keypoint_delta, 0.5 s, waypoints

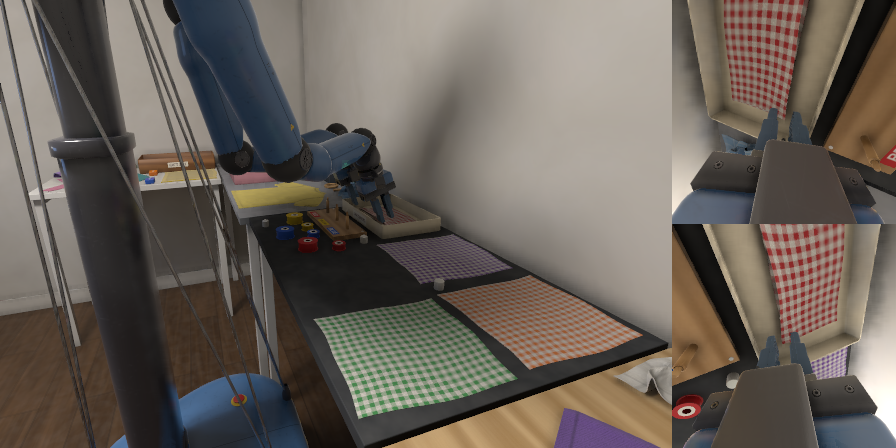R 137 331 1048, 32 94 11, 89 -34 32, 20. L 71 331 1230, 32 94 12, -88 34 -32, 20. Base. Camera 1151, 0 32 95, 100 1 0

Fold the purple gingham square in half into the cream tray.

R504460497492501497493503497 L504460496493500497493503497 B500500500
